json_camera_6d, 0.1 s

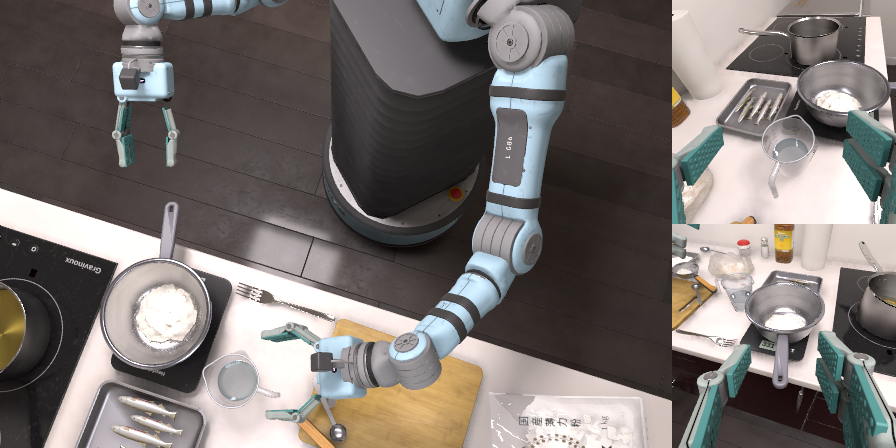R -306 -113 1020, -2 96 28, -100 -2 0, 60. L -97 230 947, -88 19 43, -4 -94 34, 104. Camera 1189, 0 -24 -97
{"right": {"position": [-0.306, -0.113, 1.020], "rotation": [-0.009, 0.275, -0.961, -1.000, -0.021, 0.003], "gripper": 0.060}, "left": {"position": [-0.097, 0.230, 0.947], "rotation": [-0.469, -0.284, -0.836, -0.036, -0.940, 0.340], "gripper": 0.104}}

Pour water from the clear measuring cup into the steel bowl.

{"right": {"position": [-0.307, -0.108, 1.039], "rotation": [-0.008, 0.278, -0.961, -1.000, -0.020, 0.002], "gripper": 0.060}, "left": {"position": [-0.097, 0.235, 0.966], "rotation": [-0.469, -0.284, -0.836, -0.037, -0.940, 0.340], "gripper": 0.104}}
